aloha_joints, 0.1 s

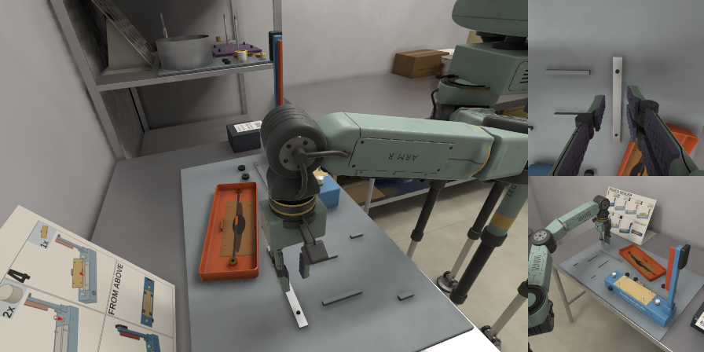R joints -71 104 85 63 79 101 -100, 717 389 897, -1 -1 -100, 96 27 -1, 28. Torso joints 562. Base. Camera 749 674 1281, 2 -84 -55, -100 2 -6
[-1.241, 1.812, 1.480, 1.105, 1.385, 1.768, -1.739, 0.23, 0.562, 0.000, 0.000, 0.000]

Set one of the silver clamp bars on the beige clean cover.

[-1.257, 1.750, 1.491, 1.147, 1.440, 1.720, -1.750, 0.23, 0.563, 0.000, 0.000, 0.000]
